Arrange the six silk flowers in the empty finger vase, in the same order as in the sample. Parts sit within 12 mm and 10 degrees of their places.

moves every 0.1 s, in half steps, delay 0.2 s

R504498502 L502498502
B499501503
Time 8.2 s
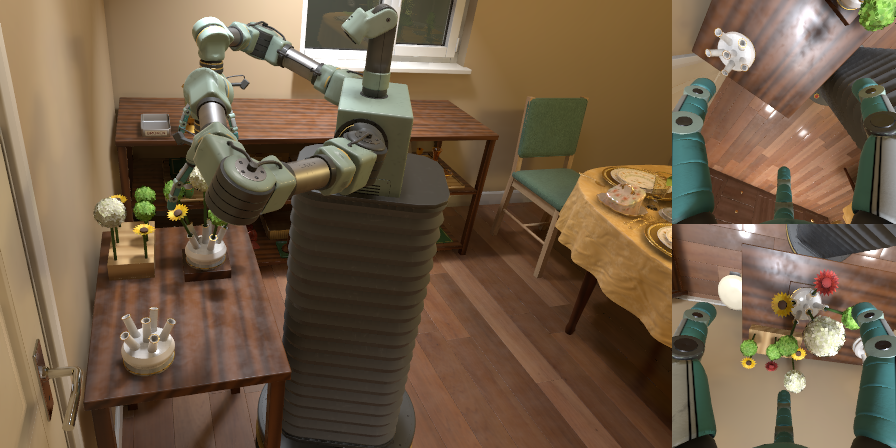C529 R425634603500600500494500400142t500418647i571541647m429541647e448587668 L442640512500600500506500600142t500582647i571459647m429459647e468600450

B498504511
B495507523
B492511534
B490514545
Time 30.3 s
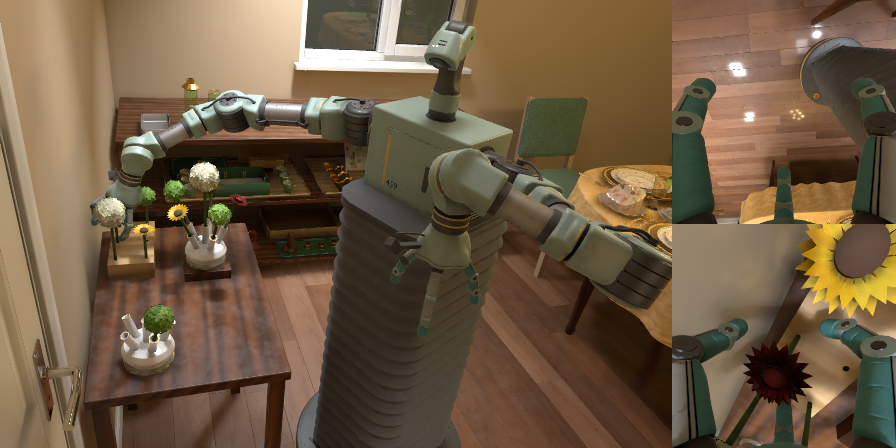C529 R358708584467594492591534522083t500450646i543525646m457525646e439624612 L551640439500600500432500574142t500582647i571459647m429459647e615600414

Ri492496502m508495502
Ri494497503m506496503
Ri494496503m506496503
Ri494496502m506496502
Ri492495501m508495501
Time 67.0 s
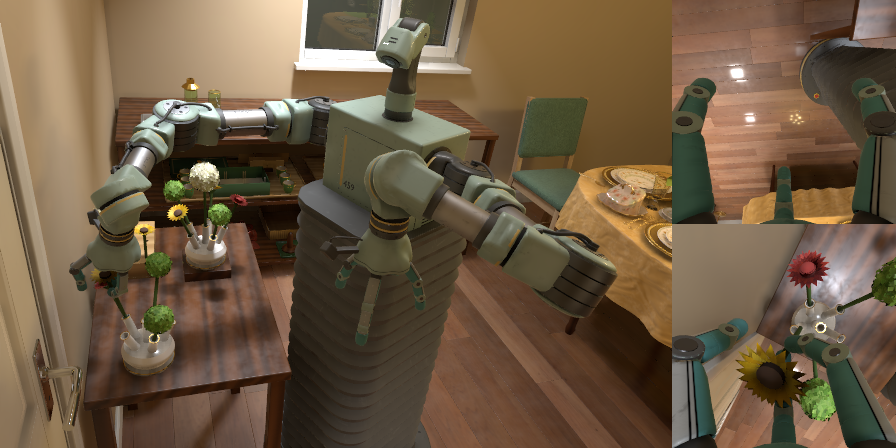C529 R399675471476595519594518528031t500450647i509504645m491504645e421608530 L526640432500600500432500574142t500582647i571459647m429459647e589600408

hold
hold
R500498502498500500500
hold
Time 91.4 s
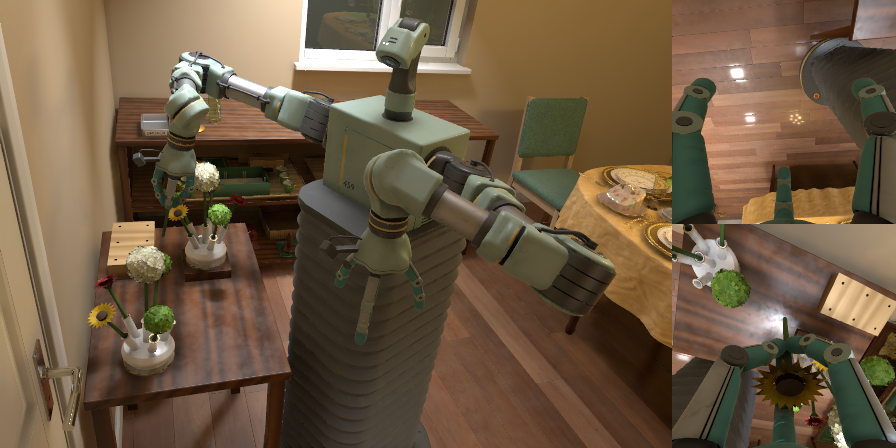C529 R416656533477597496484501599003t500494645i509505645m490506645e413596601 L526640432500600500432500574142t500582647i571459647m429459647e589600408

R581524392499484514500
R567550393497484514500
R553574398497486514500
R540590403497486512500
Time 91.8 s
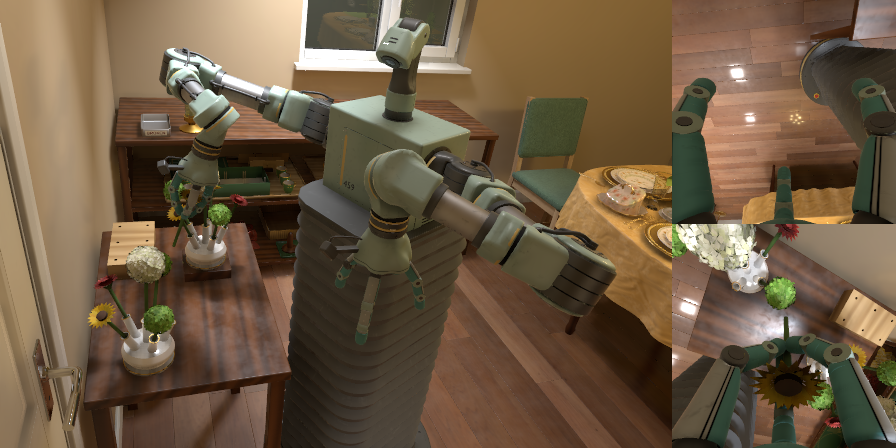C529 R427655518470595494477499597003t500494646i510505645m490505646e411592583 L526640432500600500432500574142t500582647i571459647m429459647e589600408

R529598412497488510500
R518596425497490508500t500505497i495497497m506496496
R511586441t500506497i493496497m507496496
R503570458t500507496i492496496m508495495
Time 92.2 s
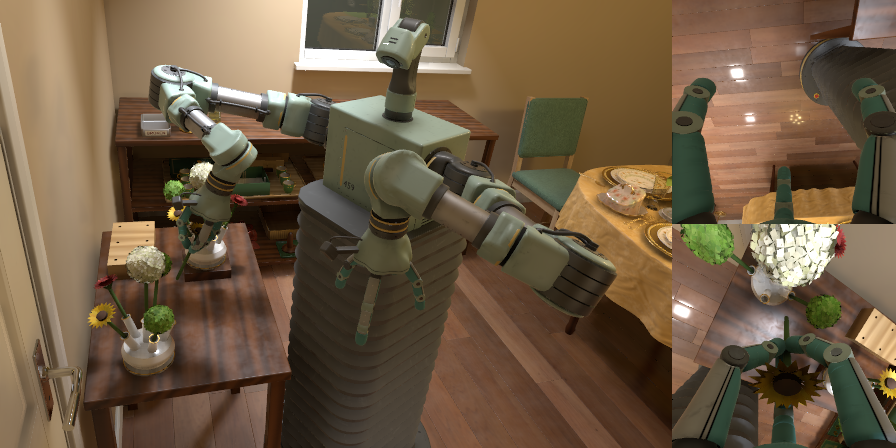C529 R434668502464593491469498595003t500494646i510505645m490505646e411598560 L526640432500600500432500574142t500582647i571459647m429459647e589600408

R500550474
R497528488t500503498i496498498m504497497
hold
hold
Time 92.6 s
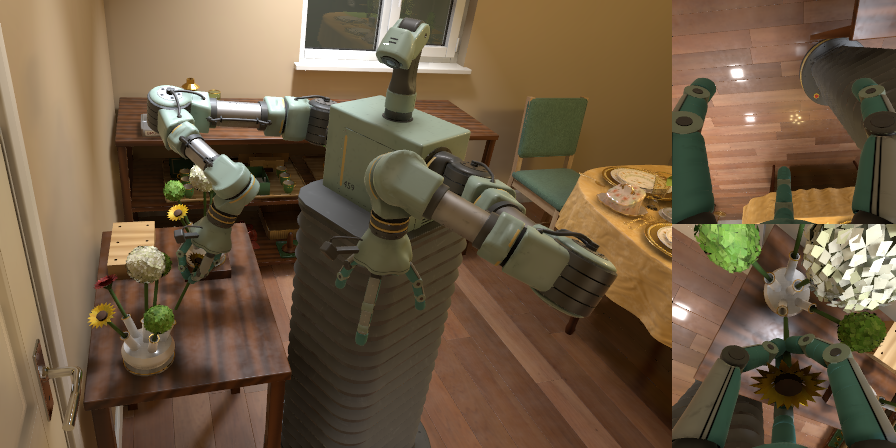C529 R435680493463592489467498594002t500494645i509505645m490505645e412606550 L526640432500600500432500574142t500582647i571459647m429459647e589600408

Rt500504498
hold
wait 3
R500498506
hold
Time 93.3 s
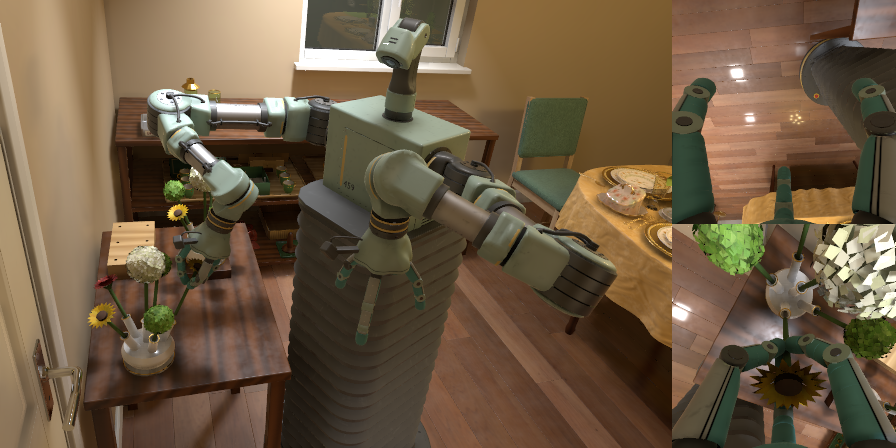C529 R435682493463592489467498594003t500494645i509505645m490505645e412607550 L526640432500600500432500574142t500582647i571459647m429459647e589600408

hold
hold
hold
R498502500
R496508498i496497498
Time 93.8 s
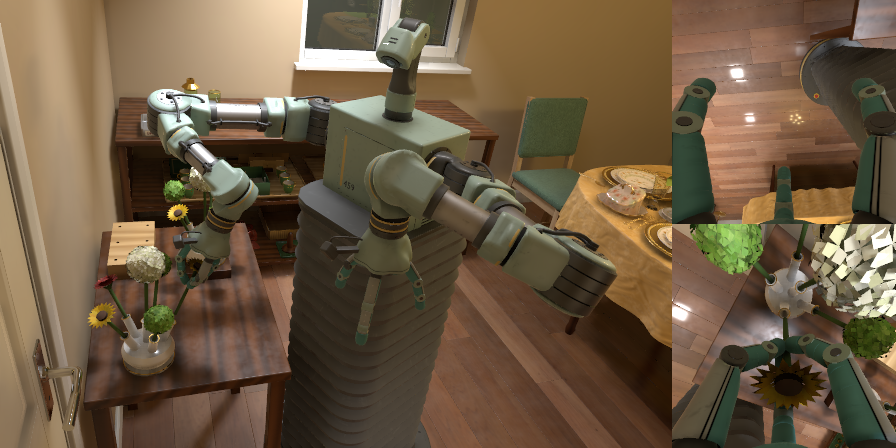C529 R435682493463592489467498594003t500494645i509505645m490505645e412608550 L526640432500600500432500574142t500582647i571459647m429459647e589600408

R492518497
R488524497
R484532497
R482538497
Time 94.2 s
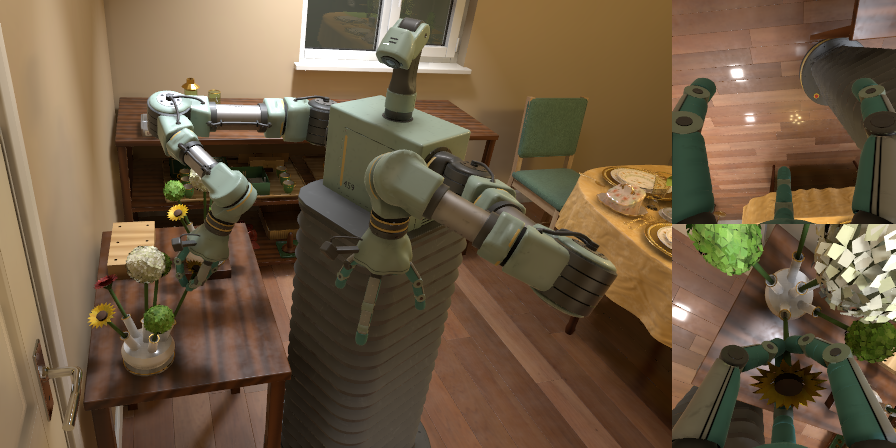C529 R434684492463592489467498594002t500494645i509504645m490505645e412608550 L526640432500600500432500574142t500582647i571459647m429459647e589600408

R482544499
R480544498
R484540499
R486534499
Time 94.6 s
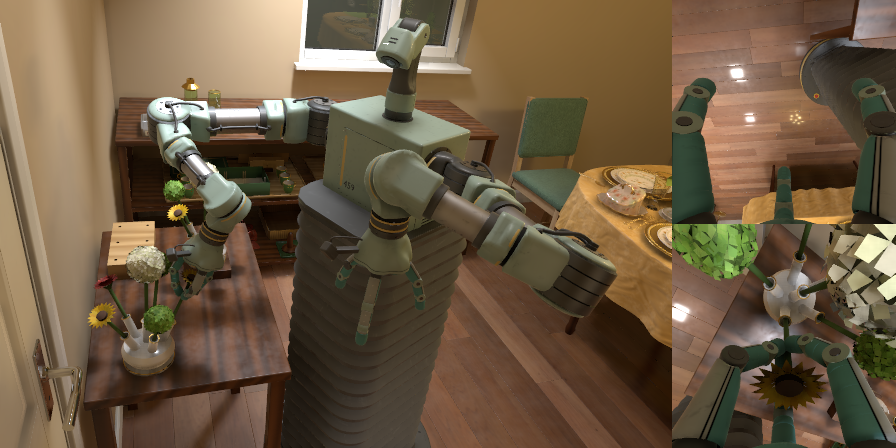C529 R431690491463592489467498594002t500494645i509504645m490505645e412612550 L526640432500600500432500574142t500582647i571459647m429459647e589600408

R492522499
hold
R498502502t500503499i495499497m505498498
hold
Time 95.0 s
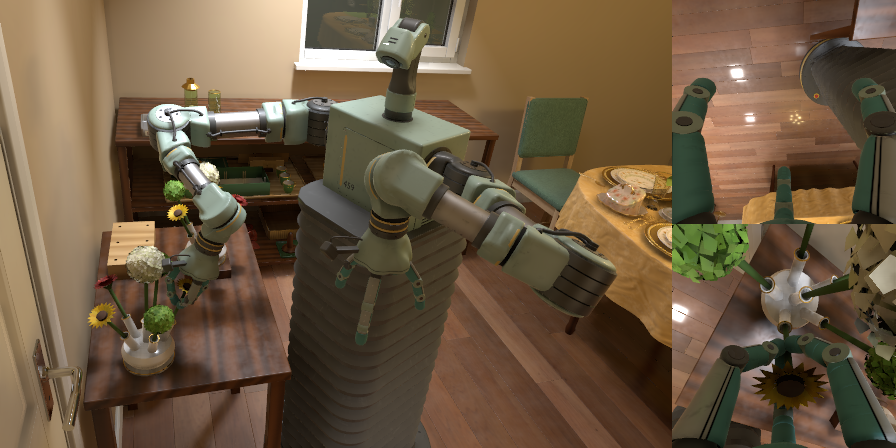C529 R429695491463592489467498594002t500494645i509503645m490504645e412617551 L526640432500600500432500574142t500582647i571459647m429459647e589600408

hold
R502496502t500501499i498499499m503499499
R502494502t500499500i500500501m500500499
R504492502t500498500i502501501m499501500
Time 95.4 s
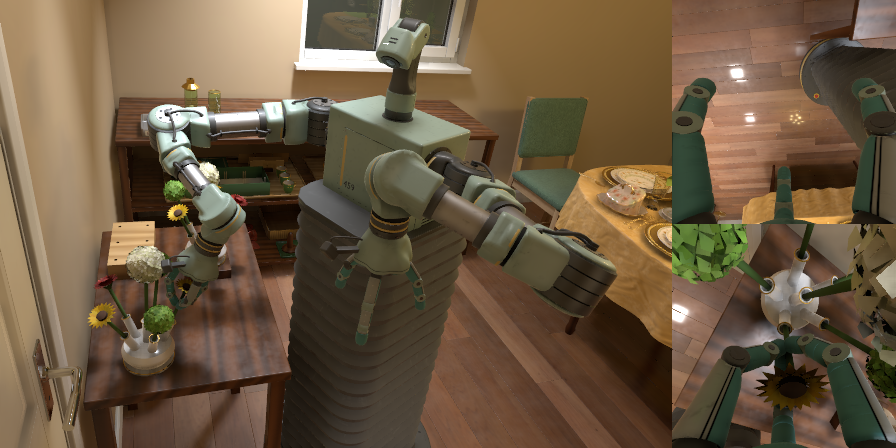C529 R429695491463592489467498594001t500495645i509503644m490504645e412617551 L526640432500600500432500574142t500582647i571459647m429459647e589600408

R504492504t500497500i502502500m497502500
R504492504t500496500i503502500m497502500
R504492504t500489500i507505500m493505500
R506490504t500480501i515510501m486509501
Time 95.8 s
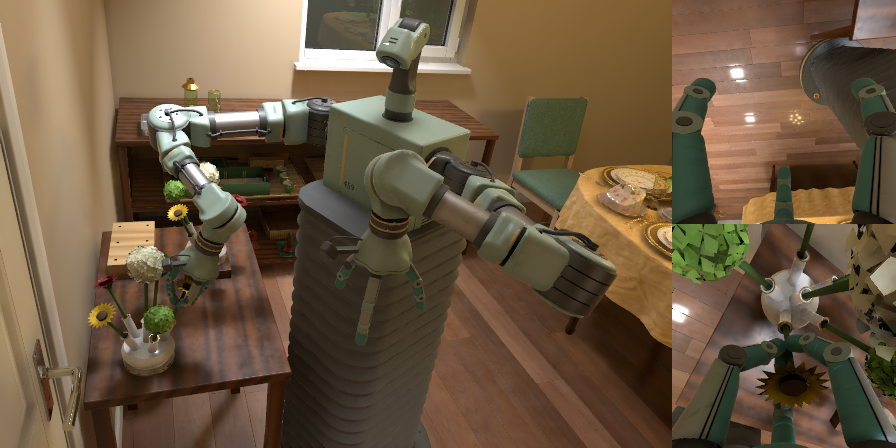C529 R429695491463592489467498594006t500493645i511504645m488505645e412617551 L526640432500600500432500574142t500582647i571459647m429459647e589600408

R508490505t500477501i521513501m480513501
R510486505t500474501i524515501m476515501
R513482507t500472501i525515501m475516501
R517468507t500476500i519512500m481512500
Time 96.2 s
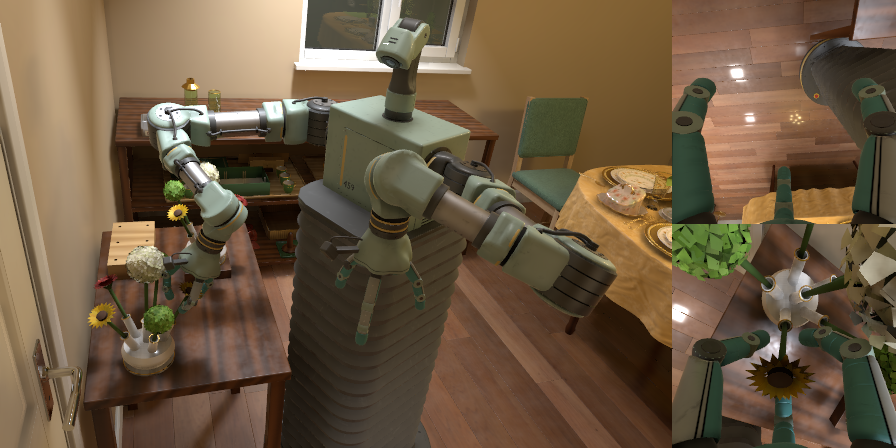C529 R430694491463592489467498594045t500471646i527515646m472515646e412616551 L526640432500600500432500574142t500582647i571459647m429459647e589600408

R523454510i511507500m490506500
R531428513
R539406517
R546384524
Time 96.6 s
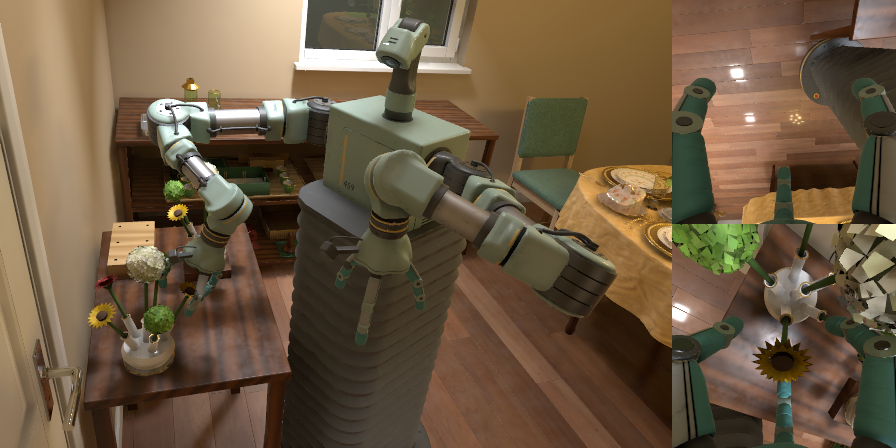C529 R432689492463592489467498594096t500444646i548528647m451528647e412613550 L526640432500600500432500574142t500582647i571459647m429459647e589600408

R552372530
R553366536
R553366540
R547372542
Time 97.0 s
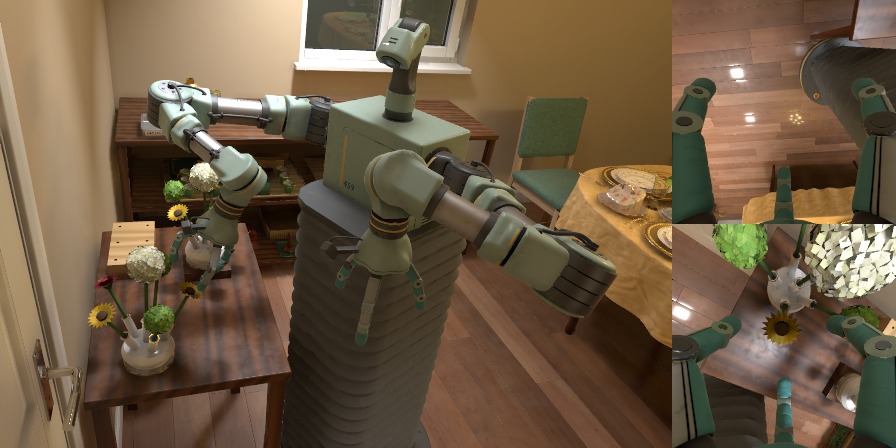C529 R440671495463592488467498594097t500443646i549528647m451528647e413602550 L526640432500600500432500574142t500582647i571459647m429459647e589600408

R543384540
R533404535
R526426526
R517454517
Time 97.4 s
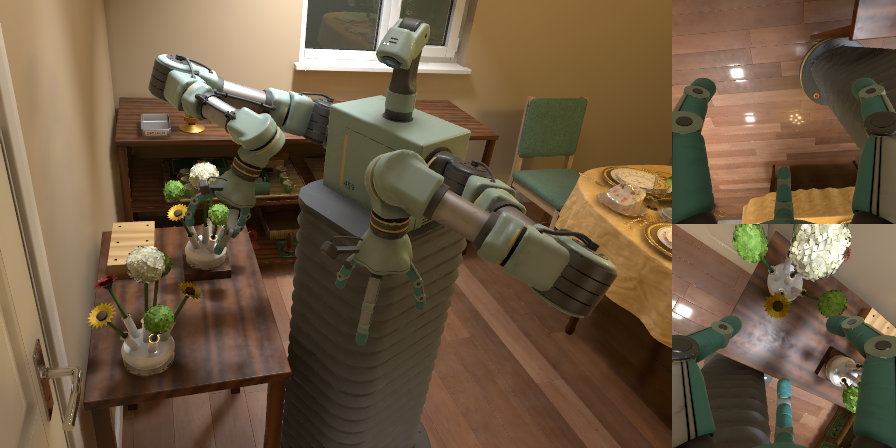C529 R447652501462592488467498594097t500443646i549528647m451528647e415588551 L526640432500600500432500574142t500582647i571459647m429459647e589600408

R509474511
hold
hold
hold
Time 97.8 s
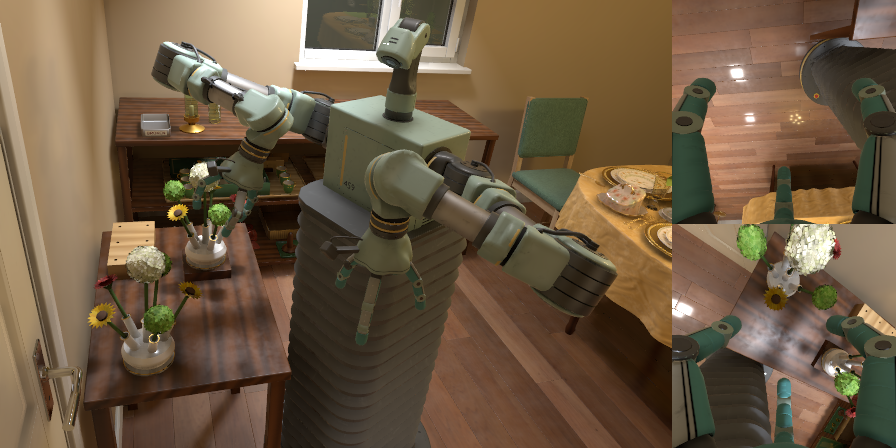C529 R450645503463592489467498594097t500443646i549528647m451528647e417581553 L526640432500600500432500574142t500582647i571459647m429459647e589600408

hold
hold
hold
hold
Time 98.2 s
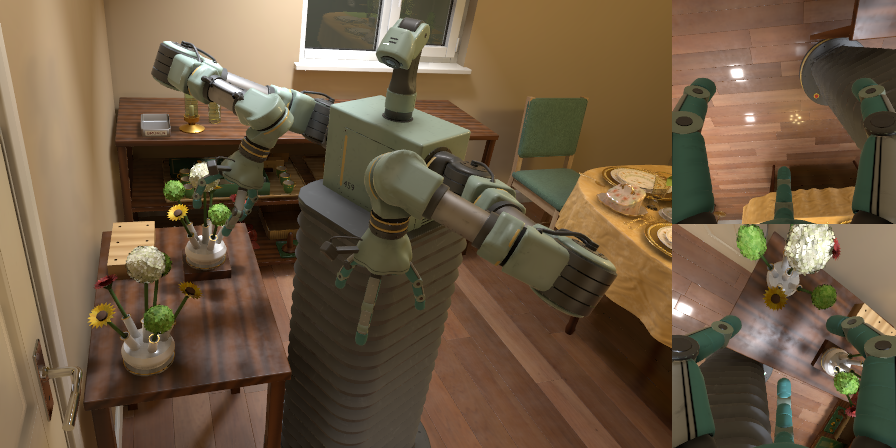C529 R450645503463592489467498594097t500443646i549528647m451528647e417581553 L526640432500600500432500574142t500582647i571459647m429459647e589600408

hold
hold
hold
hold
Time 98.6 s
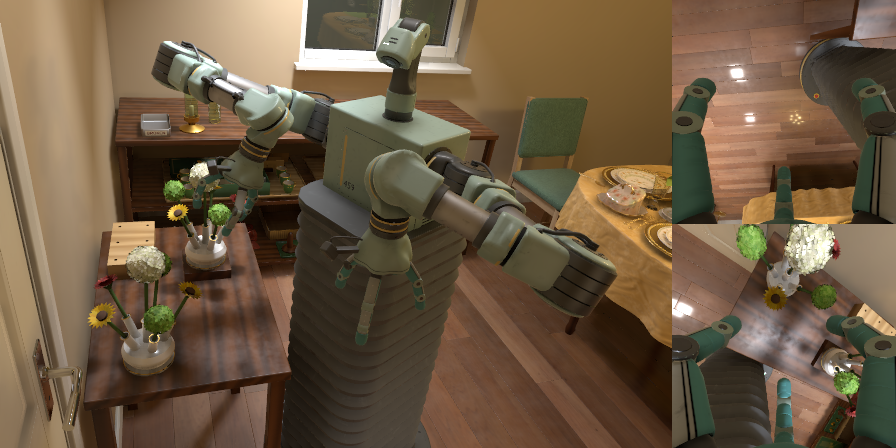C529 R450645503463592489467498594097t500443646i549528647m451528647e417581553 L526640432500600500432500574142t500582647i571459647m429459647e589600408

done
